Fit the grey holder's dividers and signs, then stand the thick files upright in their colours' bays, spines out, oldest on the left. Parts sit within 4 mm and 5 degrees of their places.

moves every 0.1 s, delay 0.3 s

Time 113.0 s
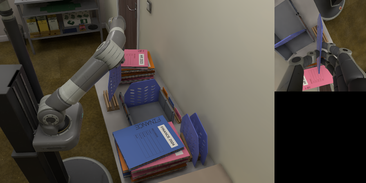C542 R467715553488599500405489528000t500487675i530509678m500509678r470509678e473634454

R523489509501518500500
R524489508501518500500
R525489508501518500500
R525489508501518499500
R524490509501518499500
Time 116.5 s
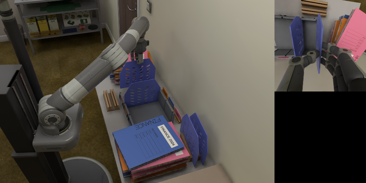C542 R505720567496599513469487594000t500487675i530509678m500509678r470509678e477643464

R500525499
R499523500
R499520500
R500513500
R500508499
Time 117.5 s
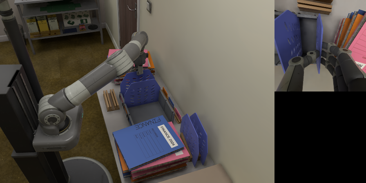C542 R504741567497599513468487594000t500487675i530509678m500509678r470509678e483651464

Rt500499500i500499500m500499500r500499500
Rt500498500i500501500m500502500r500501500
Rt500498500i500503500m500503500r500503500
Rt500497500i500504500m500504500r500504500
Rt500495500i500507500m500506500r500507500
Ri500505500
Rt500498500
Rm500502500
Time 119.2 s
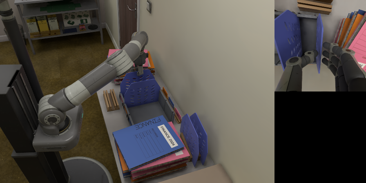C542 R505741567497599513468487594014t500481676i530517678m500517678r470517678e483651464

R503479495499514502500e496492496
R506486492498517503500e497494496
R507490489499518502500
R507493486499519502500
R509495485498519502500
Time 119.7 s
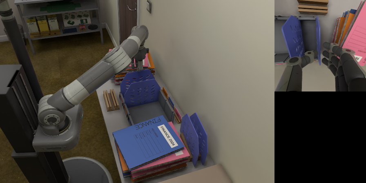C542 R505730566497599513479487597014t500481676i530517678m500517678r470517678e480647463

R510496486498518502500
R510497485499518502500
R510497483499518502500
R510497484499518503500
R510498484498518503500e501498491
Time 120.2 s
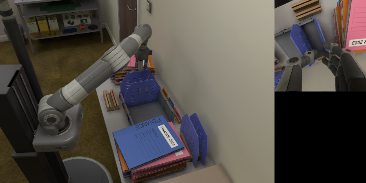C542 R510726559497599511515490598014t500481676i530517678m500517678r470517678e479643459

R510499484498518502500e501498491
R510499484499519502500
R510498484499519502500
R511498483498518502500
R511499483498518502500
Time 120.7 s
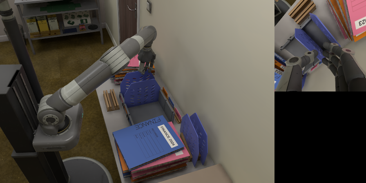C542 R516725549497599509549493587014t500481676i530517678m500517678r470517678e479640454

R511499484498518502500
R511499483498518502500
R511499483499519501500
R511499483499519501500e500498491
R511499483498518502500
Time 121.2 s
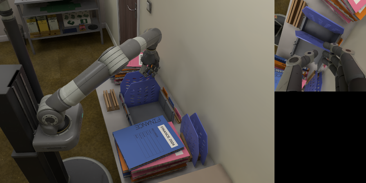C542 R522725540496600508577498564014t500481676i530517678m500517678r470517678e478638450

R511500484498518502500
R511500484499518502500
R510499483499518502500
R511499482498519502500
R511499483498518501500
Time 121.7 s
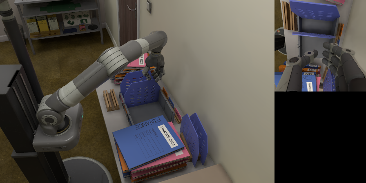C542 R528724531495600506595502532014t500481676i530517678m500517678r470517678e477636446

R511499483499518501500
R511499483499519502500e501500492
R511499482498519502500e501501493
R511500482498518501500
R511499483499518501500
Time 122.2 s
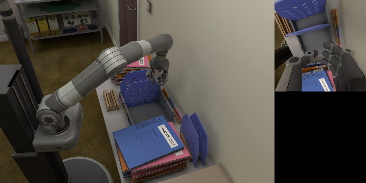C542 R534724521494600506600506496014t500481676i530517678m500517678r470517678e476635442

R510499483499518501500
R511500482498518501500
R511500482499518501500
R510500482499519502500
R510499482499519502500
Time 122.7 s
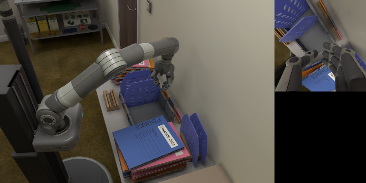C542 R540723512494600506592508461014t500481676i530517678m500517678r470517678e476634439

R510499483498518501500
R510500483498518501500e501501495
R510500482498518501500e502502494
R510501483499517501500
R506500490499511500500
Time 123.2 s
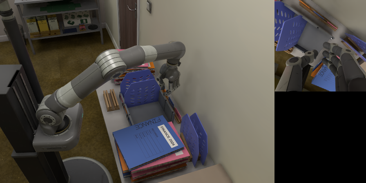C542 R546723502493600506571509431014t500481676i530517678m500517678r470517678e476634437

hold
hold
hold
R505500492500508500500
R509500484499516501500
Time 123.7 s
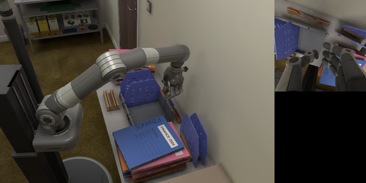C542 R550723495493600505553508415014t500481676i530517678m500517678r470517678e476634435

R511500481499518501500
R510500483498518501500
R510500483498519501500
R510500483498519501500
R510500482498518501500
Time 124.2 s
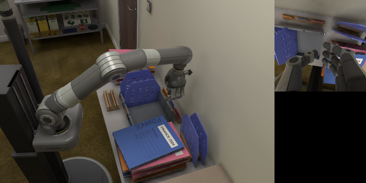C542 R553723490493600505535507407014t500481676i530517678m500517678r470517678e477634434

R510500483498518500500
R510500483498518500500
R510500482498518501500e503504495
R511500482498519501500e504505495
R511501482498519500500
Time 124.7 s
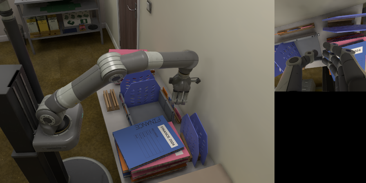C542 R559724480493600504500504400014t500481676i530517678m500517678r470517678e477635433

R510501483498518500500
R510500484498518500500
R510500483498518500500
R510500483498519500500
R510500484498519500500
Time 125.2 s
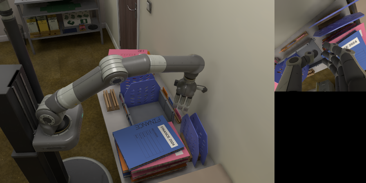C542 R565724470493600503464501407014t500481676i530517678m500517678r470517678e479637432

R510501484498518500500
R509501484498518500500
R509501484498518500500
R509502484498518500500
R509503485498519501500
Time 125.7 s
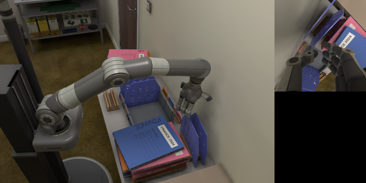C542 R571724461494600502433497426014t500481676i530517678m500517678r470517678e481640432

R509504486498519500500e506510497
R508506487498518500500
R506508487498518500500
R506510491498517500500
R504511495498513500500
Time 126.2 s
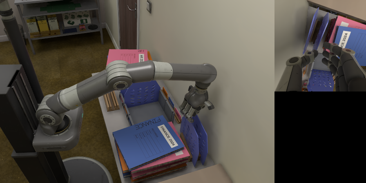C542 R576725453494600500411495455014t500481676i530517678m500517678r470517678e484644432

R502511497499508500500
R500507498
R500503499500501500500
hold
hold
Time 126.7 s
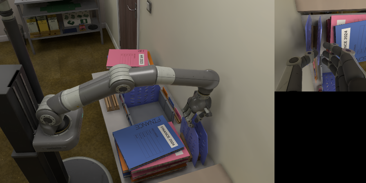C542 R578731448493600499402493481014t500481676i530517678m500517678r470517678e487649432

hold
R499505500
R499512500
R500514500
R500514500
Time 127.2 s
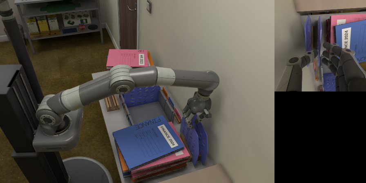C542 R578732448493600499402493481014t500481676i530517678m500517678r470517678e487649432

R500513501
R500511501
R500506500
hold
hold
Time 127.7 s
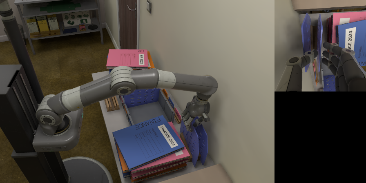C542 R578740448493600499402493481014t500481676i530517678m500517678r470517678e488651431

Rt500503500i500496500m500496500r500495500
Rt500504500i500495500m500495500
Rt500504500i500495500m500495500r500494500
Rt500504500i500495500m500495500r500494500
Rt500504500i500495500m500495500r500494500
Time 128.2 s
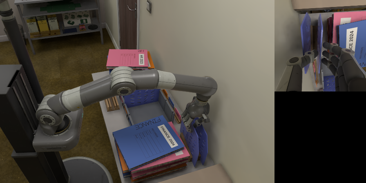C542 R578740448493600499402493481011t500482676i530515678m500516678r470515678e488651431

Rt500504501i500495500m500495500
Rt500503499i500498499m500499499r500498499
Rt500511494i500495497m500496497r500494496
Rt500518490i500491495m500492496r500490495
Rt500519490i500490495m500491496r500489495
Ri500490496m500490496r500489495
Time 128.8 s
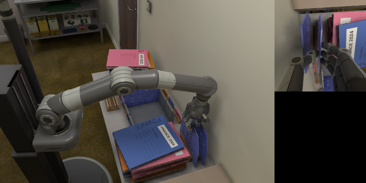C542 R578740448493600499402493481001t500485677i530510679m500510678r470509679e488651431

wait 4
R500498500
hold
hold
R499484500
R499470500
R498461501500496500500
R496459502500492501500
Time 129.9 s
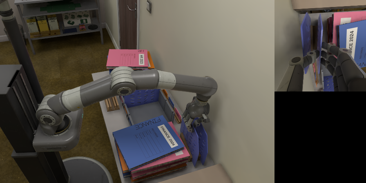C542 R578740448493600499402493481000t500487675i530509678m500509677r470509678e488651431

R492457505500487502500e493489502
R487456507500483502500e492487502
R485457509500482502500
R483460511500481502500
R482463511500481502500
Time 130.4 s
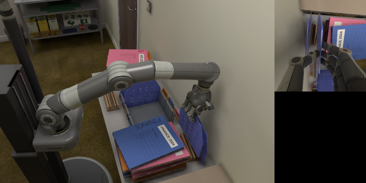C542 R576718450492600498406492466000t500487675i530509678m500509677r470508678e485645433

R481467510500482502500
R482471510499482501500
R482474511499481501500
R483478510499481502500
R484482509499481502500
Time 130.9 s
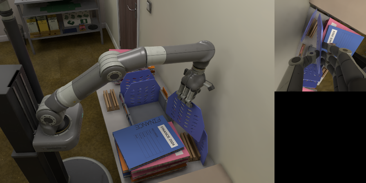C542 R566698455491599495424489436000t500487675i530509678m500509677r470508678e477635435

R485485508499482501500
R485486509498482501500
R486488508498482501500i500489495m500491497
R488491508499481501500
R488492507499481501500e489490498
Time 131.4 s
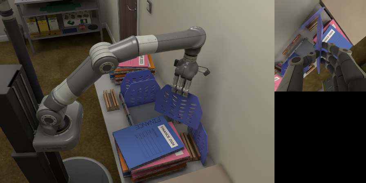C542 R557688460492599489453487413000t500487675i530509678m500509677r470508678e469627438

R488492507498482501500e489491498
R489494508498482500500e488491499
R489496508499482500500
R489495507499482501500
R490496507498482501500
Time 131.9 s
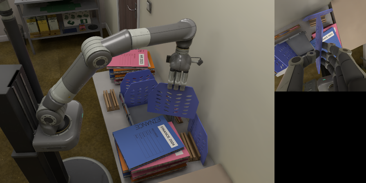C542 R550684464496599483487483402000t500487675i530509678m500509678r470508678e463621438

R491497507498481500500
R491498507499483500500
R494497504500490500500
hold
hold
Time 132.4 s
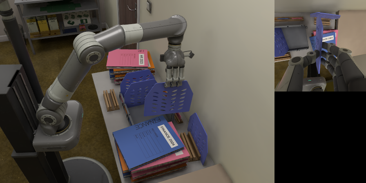C542 R545683468502598480522480405000t500487675i530509678m500509678r470508678e456617438

R500499500500500501500
hold
hold
R496498503499492500500
R491498506499484500500
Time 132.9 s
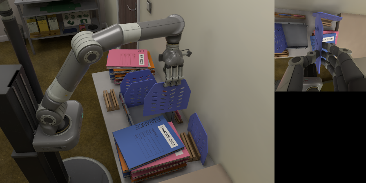C542 R544682469502598480528480406000t500487675i530509678m500509678r470508678e455616438

R489498508499481500500
R491498508499481500500
R492498507499482500500
R491499507499482501500
R490499508499481501500
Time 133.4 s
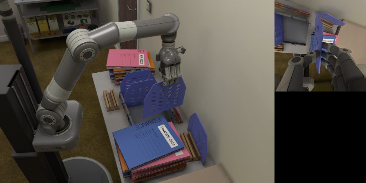C542 R541682472507598480549479416000t500487675i530509678m500509678r470509678e451613437

R491499509499481501500
R491499508500482500500
R491499508500482501500
R491499508499481501500e492497495
R492500508499481501500
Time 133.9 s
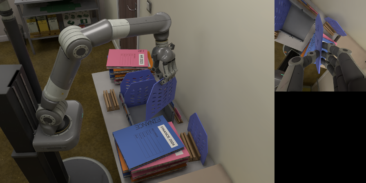C542 R536682477513597482576478439000t500487675i530509678m500509678r470508678e445610437

R492500507500482501500
R492499508500482501500
R492500509499482501500
R493502508499482501500
R493502508500481501500
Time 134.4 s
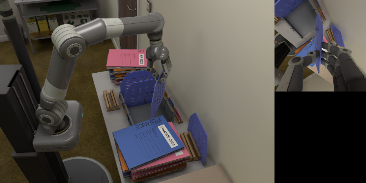C542 R532683481517598486593479470000t500487675i530509678m500509678r470509678e439608435

R493501508500481501500
R493501509499482501500
R495502509499482501500
R495503509500481501500
R495503509500481501500
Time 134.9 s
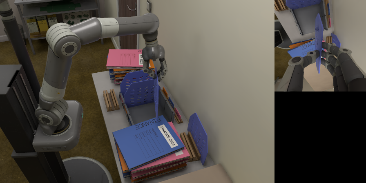C542 R528685486520598492598481506000t500487675i530509678m500509678r470509678e435606434

R495503509500482501500
R496503510500482501500
R497504510500482501500m500491496r500490496
R497504509499482501500
R497505510499481501500
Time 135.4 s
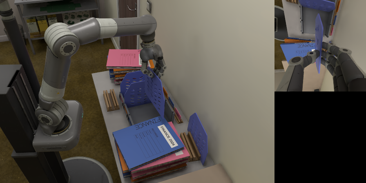C542 R526687491519598498590483541000t500487675i530509678m500509678r470509678e434606434

R497505510500481501500e509503494
R498505510500482501500
R498505510500482501500
R498506511500481501500
R498506511500481502500
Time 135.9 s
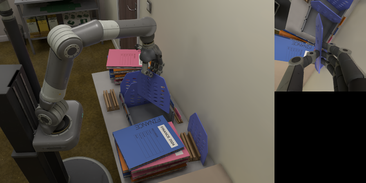C542 R524690497517598504569485570000t500487675i530509678m500509678r470509678e437607432

R498506510500482502500
R498506510501482501500
R498507510501482501500
R498507510500481501500
R499508510500481502500
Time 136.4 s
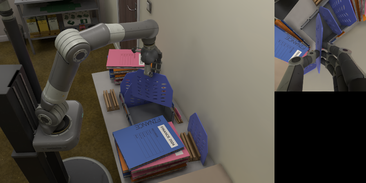C542 R523694503512599509540487591000t500487675i530509678m500509678r470509678e443610430

R499508510500482502500
R499508509500482501500
R498508508500482501500
R498509508500482502500
R500510507500482502500
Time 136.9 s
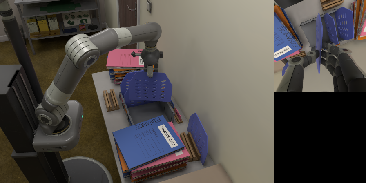C542 R522699509505599512506487599000t500487675i530509678m500509678r470509678e452614429

R500510505500484502500
R500509503500488501500
R500508502500493501500e510508498
R500508500
R500505499500500500500
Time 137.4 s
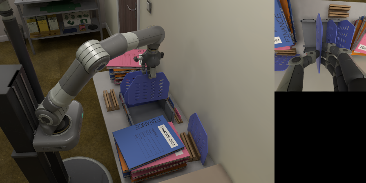C542 R522706513497599513473487596000t500487675i530509678m500509678r470509678e461620429

hold
hold
R500499500
hold
hold
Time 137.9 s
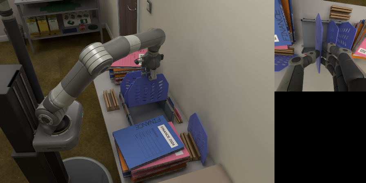C542 R522709513496599512470487594000t500487675i530509678m500509678r470509678e464622429

R500501499
R500503499
R500504500501500500500
R500504500
R500506499
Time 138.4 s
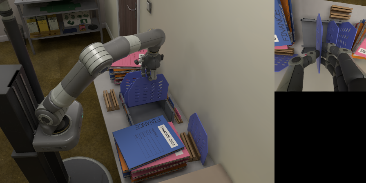C542 R522710513496599512470487594000t500487675i530509678m500509678r470509678e464622429

R500509500
R500510500
R500508500
R500504499
R499500499
